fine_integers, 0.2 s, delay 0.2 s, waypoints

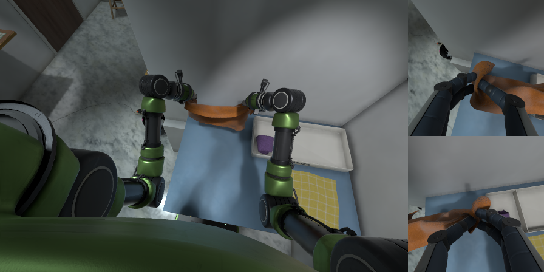R 594 -70 322, 50 0 -86, 2 -100 1, 0, tips 0 -8 144, 12 8 146, -12 7 146. L 561 226 322, 49 11 -87, 25 -97 2, 2, tips 0 12 146, 12 -7 148, -12 -8 146. Base. Head 15 63. Camera 95 17 941, 44 12 -89, 26 -97 0
59436,-6991,32177,30270,404,8175,0,0,-846,14400,1152,785,14632,-1151,684,14556,56086,22591,32196,-29656,-3828,-7987,183,0,1162,14562,1152,-679,14791,-1151,-782,14572,0,0,0,2616,10979

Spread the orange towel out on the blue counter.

59427,-7115,32159,30310,169,8105,0,0,421,13771,1151,-329,14123,-1151,-327,14113,56066,22554,32176,-29695,-3718,-8034,0,0,-512,13801,1152,844,14084,-1152,206,14154,16,-23,0,2712,10994
